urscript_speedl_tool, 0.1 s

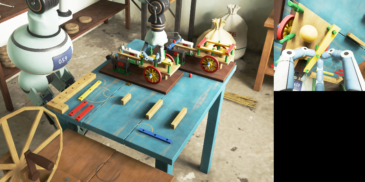R 73 725 1238, -5 100 -4, -51 -6 -86, 15, tips 0 -20 133, 10 8 131, -11 8 131. Base. Camera 849, 0 58 81, 100 1 0

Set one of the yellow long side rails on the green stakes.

speedl(in_tool([0.001, -0.001, 0.028, 0.00, 0.00, 0.00]), a=5)
rq_move(255)
set_thumb([0.000, 0.000, 0.000])
set_index([0.000, 0.000, 0.000])
set_middle([0.000, 0.000, 0.000])
set_base([0.000, 0.000, 0.00])
